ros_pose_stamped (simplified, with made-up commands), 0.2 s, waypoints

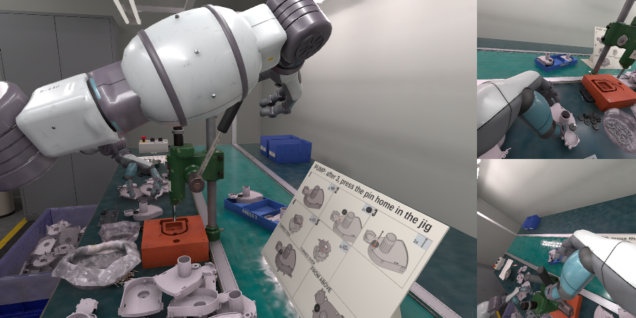R 944 -224 1202, -45 79 -42, 88 31 -36, 72, tips 22 12 153, 30 104 155, 6 105 155. L 677 245 840, -1 -63 -78, -100 2 0, 52, tips 22 -21 153, 34 -94 154, 9 -94 154. Base. Camera 724 -904 1231, 26 94 -23, 96 -27 1
right_pose: {position: {x: 0.9443, y: -0.2244, z: 1.2018}, orientation: {x: -0.560, y: -0.630, z: -0.172, w: 0.510}}
right_gripper: {position: 0.0721}
right_thumb: {thumb_x: 0.0215, thumb_y: 0.0119, thumb_z: 0.1532}
right_index: {index_x: 0.0300, index_y: 0.1042, index_z: 0.1550}
right_middle: {middle_x: 0.0056, middle_y: 0.1046, middle_z: 0.1550}
left_pose: {position: {x: 0.6774, y: 0.2452, z: 0.8402}, orientation: {x: 0.661, y: -0.672, z: 0.233, w: 0.240}}
left_gripper: {position: 0.0520}
left_thumb: {thumb_x: 0.0216, thumb_y: -0.0214, thumb_z: 0.1532}
left_index: {index_x: 0.0338, index_y: -0.0939, index_z: 0.1545}
left_middle: {middle_x: 0.0090, middle_y: -0.0938, middle_z: 0.1543}
base: {forward: 0.0000, left: 0.0000, turn_left: 0.000}

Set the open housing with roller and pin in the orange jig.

right_gripper: {position: 0.0725}
right_thumb: {thumb_x: 0.0216, thumb_y: 0.0120, thumb_z: 0.1533}
right_index: {index_x: 0.0299, index_y: 0.1044, index_z: 0.1550}
right_middle: {middle_x: 0.0055, middle_y: 0.1047, middle_z: 0.1550}
left_pose: {position: {x: 0.6779, y: 0.2305, z: 0.8235}, orientation: {x: 0.660, y: -0.672, z: 0.233, w: 0.240}}
left_gripper: {position: 0.0425}
left_thumb: {thumb_x: 0.0215, thumb_y: -0.0264, thumb_z: 0.1532}
left_index: {index_x: 0.0338, index_y: -0.0890, index_z: 0.1545}
left_middle: {middle_x: 0.0090, middle_y: -0.0889, middle_z: 0.1543}
